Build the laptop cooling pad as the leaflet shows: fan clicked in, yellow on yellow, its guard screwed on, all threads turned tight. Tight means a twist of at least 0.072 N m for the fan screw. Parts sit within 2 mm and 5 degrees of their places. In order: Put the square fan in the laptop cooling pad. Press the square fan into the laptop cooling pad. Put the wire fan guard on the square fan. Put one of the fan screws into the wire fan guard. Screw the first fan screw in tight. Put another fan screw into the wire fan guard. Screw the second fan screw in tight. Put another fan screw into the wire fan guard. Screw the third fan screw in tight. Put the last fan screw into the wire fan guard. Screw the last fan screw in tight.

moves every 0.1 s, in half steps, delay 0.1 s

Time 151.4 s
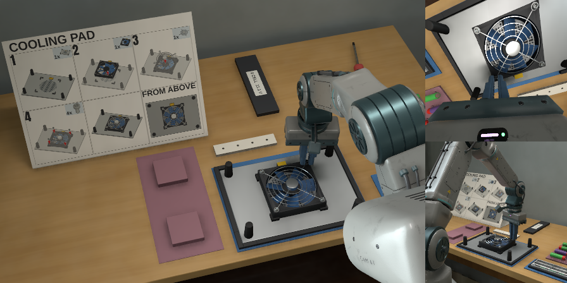C550 R554783473500600500401500512008e565672403

R502502501501618498500
R502502501500618500500
R502502501502618501500
R502502501503618500500
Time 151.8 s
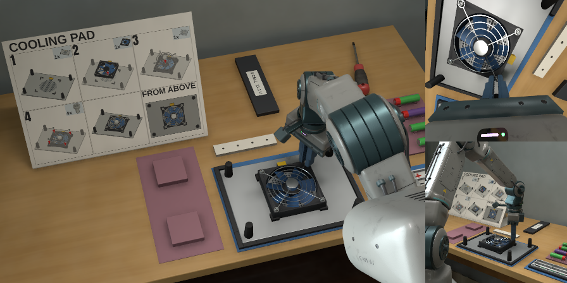C550 R554783473500600499442500581008e558675401

R502502501501618498500
R502502501500618500500e454524487
R502502501500618500500
R500502500501616498500
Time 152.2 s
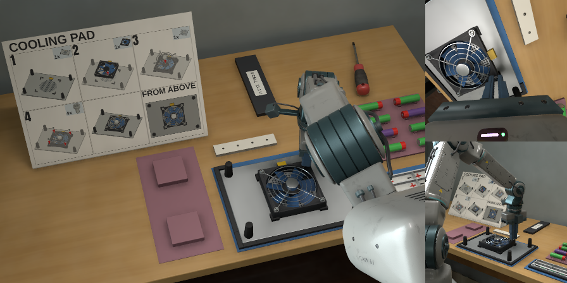C550 R554783473499600500521501598008e550679399

R501500498501616498500
R501500498501618498500
R501500498500614500500
R501500498502604501500
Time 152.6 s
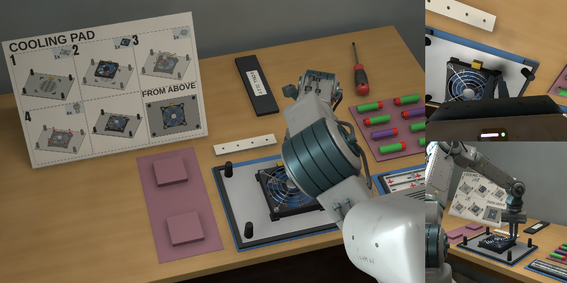C550 R554784473500600500587500550008e542684397

R501500498501566498500
R501500498500526500500
hold
R500500500500500500500
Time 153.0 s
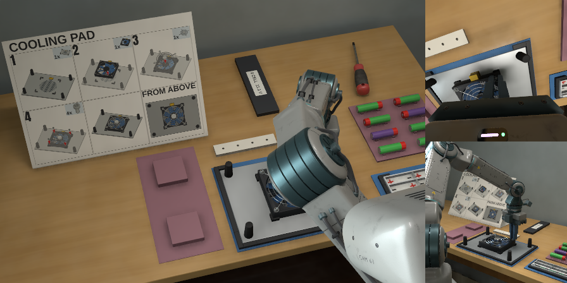C550 R554784473500600500600500503008e538687396

hold
hold
R500500500500500500510
R500500500500500500507
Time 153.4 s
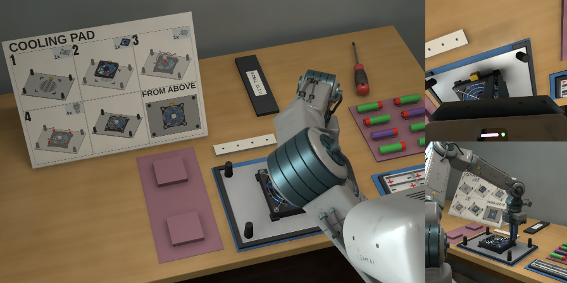C550 R554784473500600500600500503013e538687396

R501500498500492500500
R501500498500454500500e509494502
R500500500498412499500
R500500500498388499500
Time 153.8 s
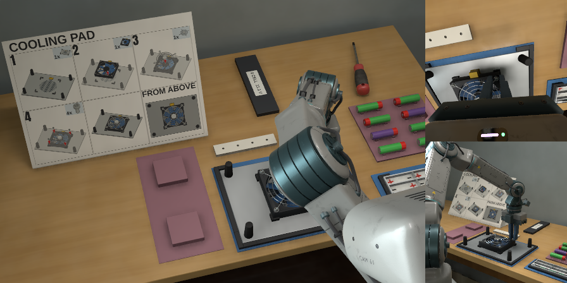C550 R554784473500600500597500524015e538686396

R500498500500384500500
R503498500500384500500
R500500500500384500500
R500500500498384499500
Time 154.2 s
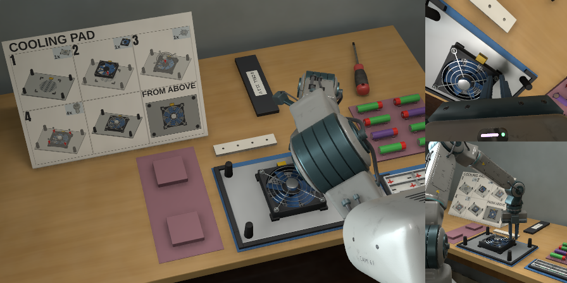C550 R554784473500600500548500588015e546681397

R500500500498384499500e533482510
R502498501498384499500
R500500500499384502500
R500500500499384502500
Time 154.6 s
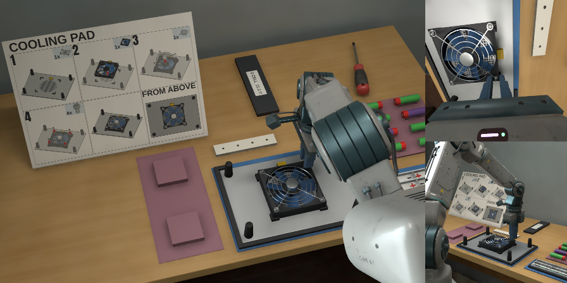C550 R554784473500600500468500595015e553677400

R500500500500384500500
R500500500498384499500
R501498498498384499500e531490509
R502500501500384500500
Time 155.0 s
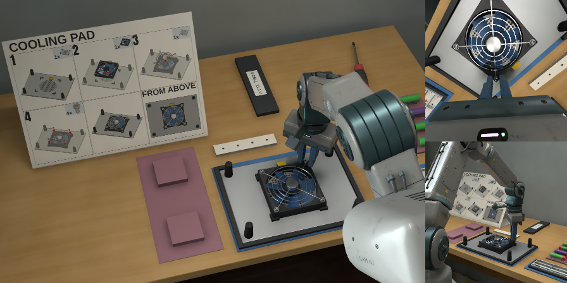C550 R554784473500600500408500540015e562673402

R500500500500384500500
R500500500500384500500
R500500500498384499500
R500500500498384499500
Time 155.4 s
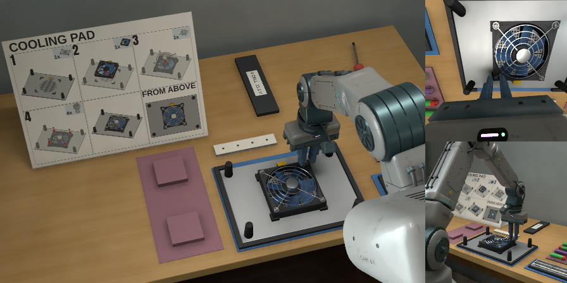C550 R554784473500600500409500459015e569672404

R500498500500384500500
R501498498500384500500
R501500498500384500500e528500509
R500500500498384499500
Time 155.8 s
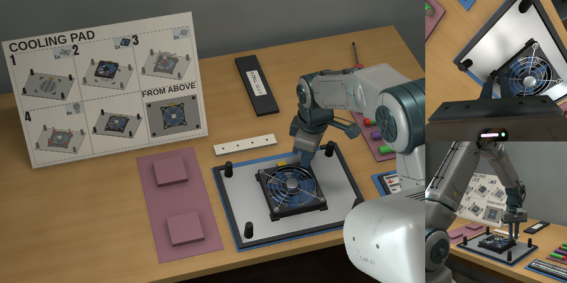C550 R555783473500600500469500405015e577671407

R500500500498384499500
R500500500500384500500
R500500500499386502500
R500500500500384500500
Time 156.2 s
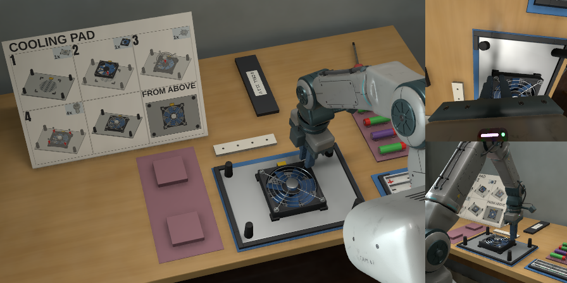C550 R555783473500600500550500413015e583671409

R500500500500384500500
R501500498500384500500
R500500500500386500500e531506512
R500500500500388500500
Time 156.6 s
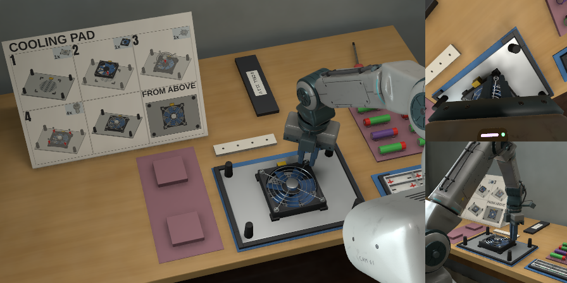C550 R555783473500600500598500478015e591672412

R500500500500396500500
R502500501500434500500
hold
R498500499500496500500
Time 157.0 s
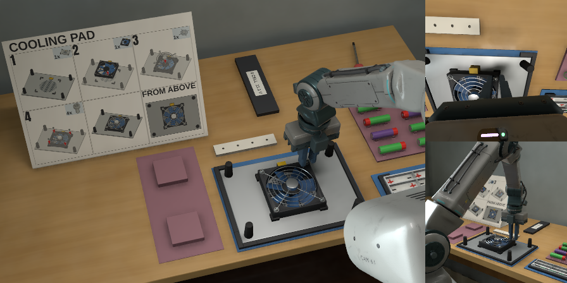C550 R555783473500600500593500537015e597674414

R500500500500500500485
hold
hold
hold
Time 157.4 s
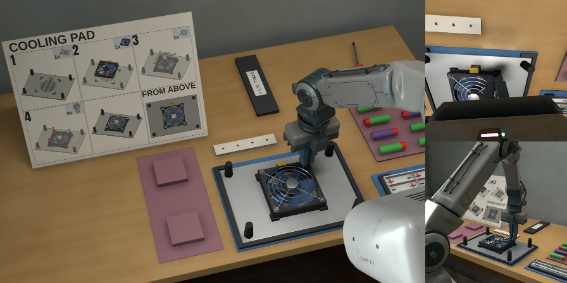C550 R555783473500600500593500537007e597674415

hold
hold
R500500500500546500500
R500500500500592500500
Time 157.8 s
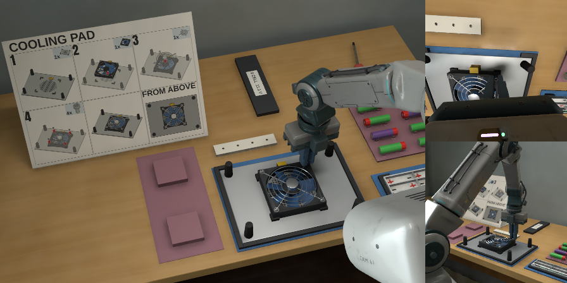C550 R555783473500600500594500535007e597674415

R500500500500616500500
R500500500500616500500
R500500500500616500500
R500500500500616500500e458492485
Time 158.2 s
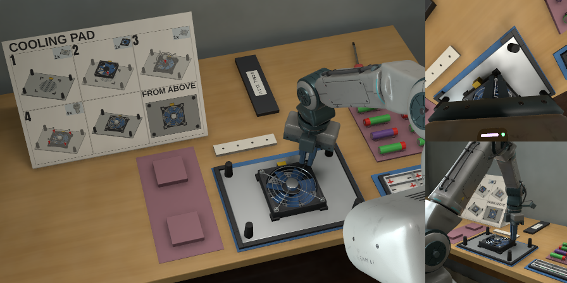C550 R555783473500600500590500456007e591672412

R500500500500616500500
R502500501500616500500
R502500501500616500500
R502500501501616498500
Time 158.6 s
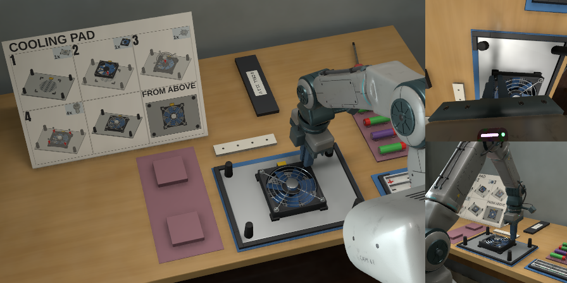C550 R555783473499600500528500404007e583671409

R502500501501616498500
R502500501500616500500
R500500500500616500500
R500500500500616500500
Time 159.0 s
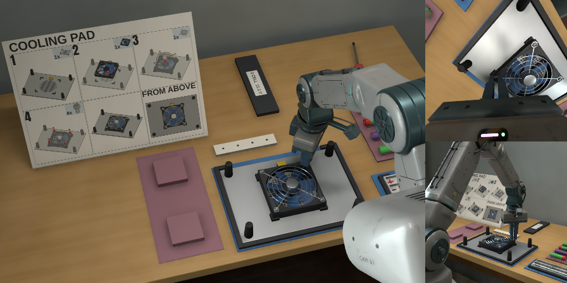C550 R554783473500600500447500415007e576671407

R501500498500616500500e458504485
R501500498500616500500
R501500498501616498500
R500500500501616498500
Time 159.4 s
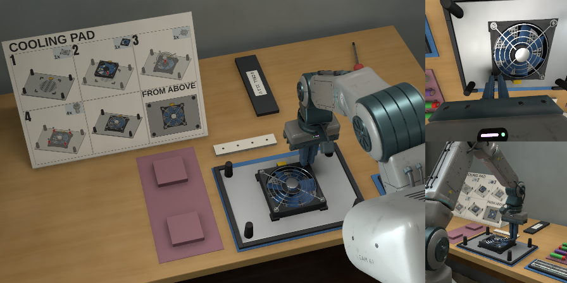C550 R554784473500600500402499482007e568672404

R500500500500616500500
R500500500500616500500
R500500500500616500500
R500500500502616501500
